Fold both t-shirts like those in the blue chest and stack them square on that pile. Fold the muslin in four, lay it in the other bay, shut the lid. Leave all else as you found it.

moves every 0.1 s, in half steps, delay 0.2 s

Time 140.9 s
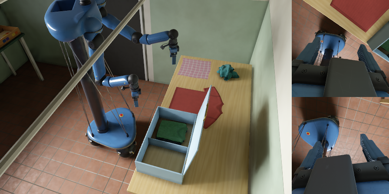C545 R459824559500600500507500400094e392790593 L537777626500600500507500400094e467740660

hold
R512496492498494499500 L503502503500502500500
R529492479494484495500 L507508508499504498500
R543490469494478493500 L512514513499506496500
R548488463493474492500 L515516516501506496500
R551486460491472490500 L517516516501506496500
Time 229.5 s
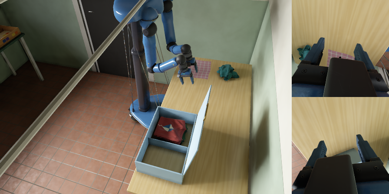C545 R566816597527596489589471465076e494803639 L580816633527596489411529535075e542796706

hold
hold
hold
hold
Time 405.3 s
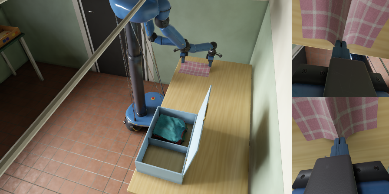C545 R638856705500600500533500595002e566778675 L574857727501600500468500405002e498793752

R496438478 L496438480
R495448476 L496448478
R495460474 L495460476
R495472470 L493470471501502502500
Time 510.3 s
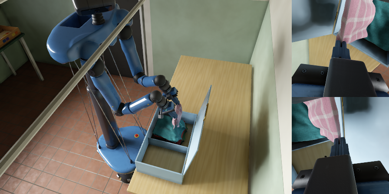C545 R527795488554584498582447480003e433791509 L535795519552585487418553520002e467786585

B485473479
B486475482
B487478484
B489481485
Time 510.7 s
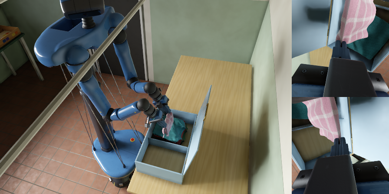C545 R509795471554584494581447474003e416791498 L518795500551585484419553526002e456786571

B491484487
B493487490
B495490493
B496493495
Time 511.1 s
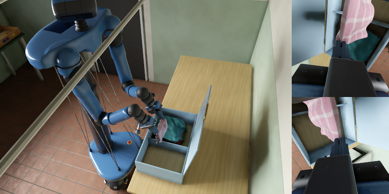C545 R496795460553584492580447471003e405791492 L507795489550585481421553529002e448786562

B497496497
hold
hold
hold
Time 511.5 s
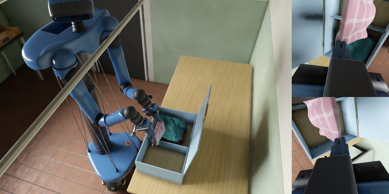C545 R491795456553584491579447469003e400791489 L502795485549585481421553531002e444786559

hold
hold
hold
hold
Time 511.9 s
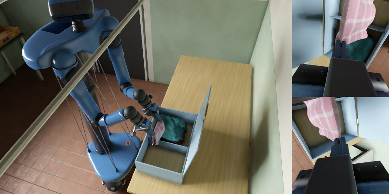C545 R491795456553584491579447469003e400791489 L503795485549585480421553531002e445786560

hold
hold
hold
hold
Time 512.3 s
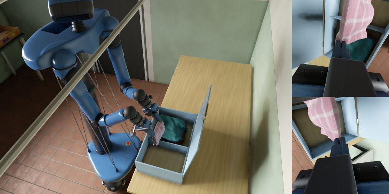C545 R491795456553584491579447469003e400791489 L502795485549585481421553531002e444786559

hold
hold
hold
hold
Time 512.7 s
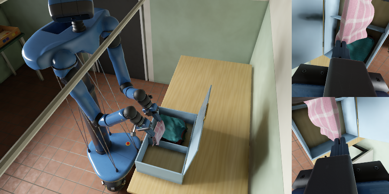C545 R491795456553584491579447469003e400791489 L503795485549585481421553531002e444786559

hold
hold
hold
hold
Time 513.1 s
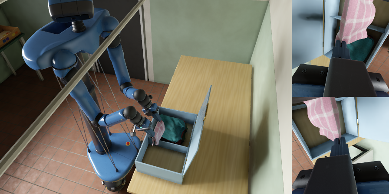C545 R491795456553584491579447469003e400791489 L503795485549585481421553531002e444786559

hold
hold
hold
hold
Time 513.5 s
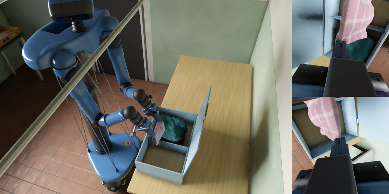C545 R491795456553584491579447469003e400791489 L503795485549585481421553531002e444786559

hold
B502498500
B507491500
B515481500
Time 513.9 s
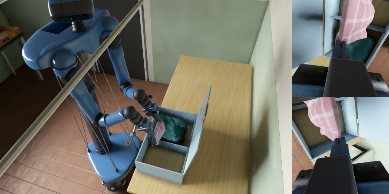C545 R491795456553584491579447469003e400791489 L503795485549585481421553531002e444786559

B520475500
B519476500
B513484500
hold
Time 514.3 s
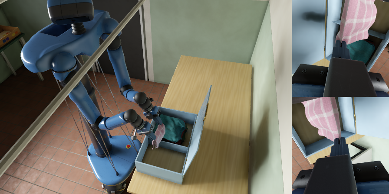C545 R493795444553584491579447469003e402791477 L505795473549585481421553531002e447786548

hold
hold
hold
hold
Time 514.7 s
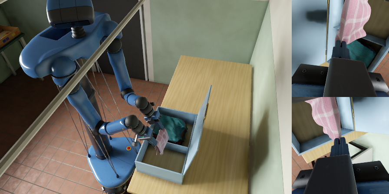C545 R494795443553584491579447470003e403791475 L505795472549585480421553530002e447786546

hold
hold
hold
hold
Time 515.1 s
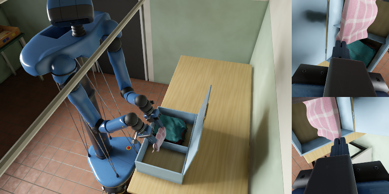C545 R494795442553584491579447469003e403791476 L505796471549585481421553531002e447786546

hold
hold
hold
hold
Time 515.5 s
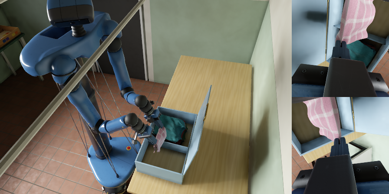C545 R494795443553584491579447470003e403791475 L505795472549585480421553530002e447786546

hold
hold
R515506495501500502500 L515506495501500502500
R533514490501500504500 L531516491501498504500
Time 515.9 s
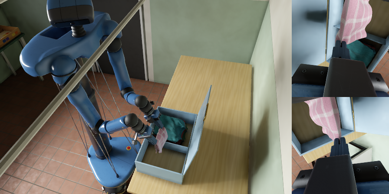C545 R494795442553584491579447469003e403791475 L505796471549585481421553531002e447786546

R541520484500500506500 L540522486502498506500
R544526481500498508500 L544526481502498508500
R546530480502498508500 L544530481502498508500
R544532481500500506500 L543532483502498508500
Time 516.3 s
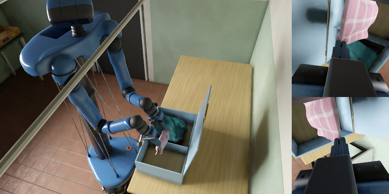C545 R501799440550586491581450470003e408789473 L512799469547587482419550530002e450784543

R543534483500500506500 L543534483502500508500
R543536483500500508500 L543538483502500508500
R542540481500500508500 L543542483502498508500
R542544481500500506500 L541544482502498506500
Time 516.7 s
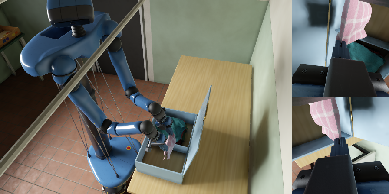C545 R511807435544589493584456470003e416785470 L522807465541590484416544531002e457780539

R539546482502502506500 L537546483502500506500
R533546484502502508500 L533546486504500507500
R528546488500500508500 L528546488504500507500
R524544489500500508500 L522544489502500508500
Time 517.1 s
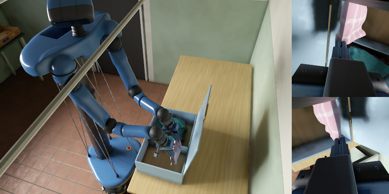C545 R520817431539592494587461469003e424780467 L531817461536592487413539531002e463775534

R519542492500502508500 L519542492502500508500
R513538496500502508500 L515538495502500508500
R508522498500500506500 L508522498
R501504498 L502506499
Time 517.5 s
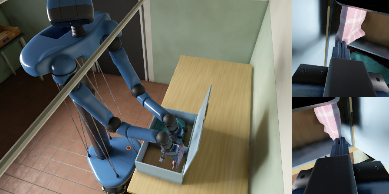C545 R525827429533594495589467468003e432774464 L536827459531595489411533531002e469768529

hold
hold
hold
hold
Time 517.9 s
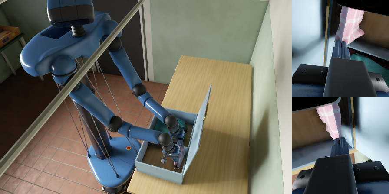C545 R526829429531595495590469469003e434772463 L536829458530595489410531532002e471766528

hold
R500500500
hold
hold
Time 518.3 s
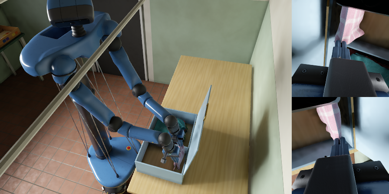C545 R526829429531595495590469469003e434772463 L536829458530595489410531532002e471766528

hold
hold
hold
R512510492499502496500 L512508492499500498500
R523518487 L521518487499500496500
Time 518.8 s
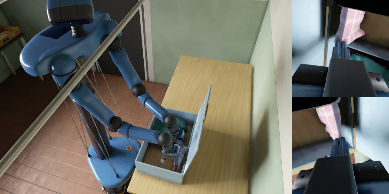C545 R526829429531595495590469469003e434772463 L536829458530595489410531532002e471766528

R512522490 L510522493
R492524500501500502500 L492524502501500504500
R470526511502500508500 L472524510502500508500
R456524515503500510500 L459524516503500510500
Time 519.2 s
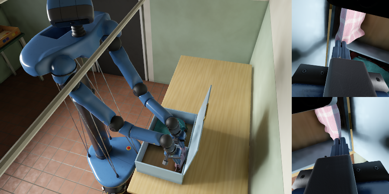C545 R529832427532594494589467468003e436770462 L539832457531594489411533531002e473762526

R455526515503500512500 L455526517503500510500
R456526515503500512500 L456526515503500512500
R456528515503500512500 L456530515505500511500
R456530515503500512500 L456530515505500511500
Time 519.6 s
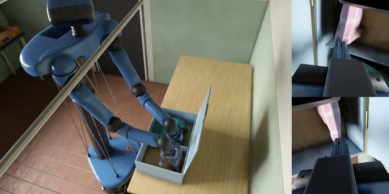C545 R521838430526596496591474468003e432774464 L531838459525596491409526532002e470766528

R456532515503500512500 L455530517503500512500
R456530515503500512500 L455528517503500512500
R455530515503500512500 L455530517505500511500
R455530515503500512500 L456530515503500512500
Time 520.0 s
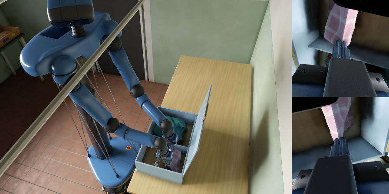C545 R511845433518598499593483467003e428778466 L522845463516598494407517533002e467770530

R456532515503500512500 L456532515503500512500
R456532515503500512500 L456532515503500512500
R458530514503500510500 L459530516505500509500
R460528514502500508500 L461530516505500509500
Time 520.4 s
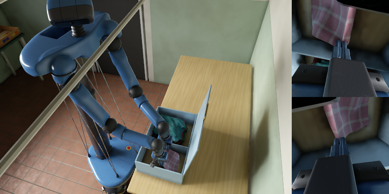C545 R501852437510600502594492467003e423781467 L512852466508600497406508533002e464773532

R462528513503500510500 L462528513502500508500
R464528513503500510500 L462526513502500508500
R464526513502500508500 L466526512502500508500
R466524512502500508500 L468524512502500508500
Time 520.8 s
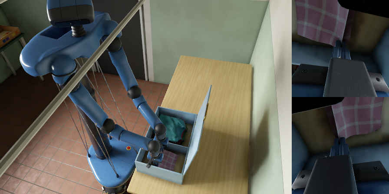C545 R492859440502600505594500467003e419784469 L502860470500600500406500533002e461775534

R470522511502500508500 L470522511502500508500
R473520508502500506500 L474520512502500506500
R485512505 L485512506501500504500
L494504502
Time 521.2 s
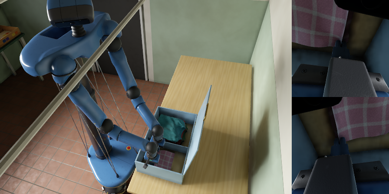C545 R485864443497600506594505467003e416785470 L496864472495600501406495533002e459776535

hold
hold
hold
R494500502502500506510 L495500504504500505505
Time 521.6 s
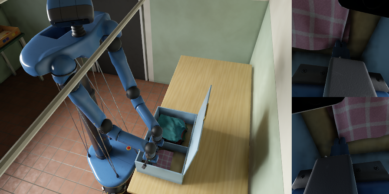C545 R483865444496600507594506467003e415785471 L494866473493600502406493533002e459777535

R490498503503500510507 L491498505505500509507
R490498503503502512500 L491498505503500510500
R491498505503502512511 L491498505503500512505
R489498505503500512500 L489498505503500512500
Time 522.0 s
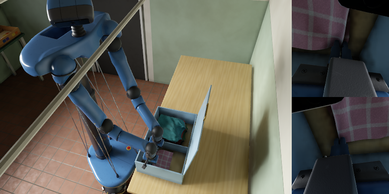C545 R482865444491599508594511467008e417785470 L492866473489599504406489533008e460775534

R489498505503500512508 L488496503503500512505
R489498505505500511500 L488496503503500510500
R489498505505500509500 L490498503503500510500
R494498502502500506500
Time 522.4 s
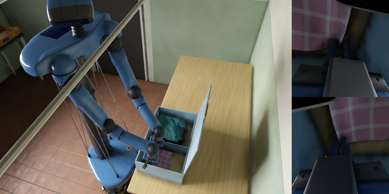C545 R480865445483598511592520467014e420783469 L490865474481598506408480533018e462773531

R498494501 L500494500
R500476500499500496500 L500476500499500498500
R502456499498500492505 L500454500498500494504
R502442499497500490500 L501440502497500490500
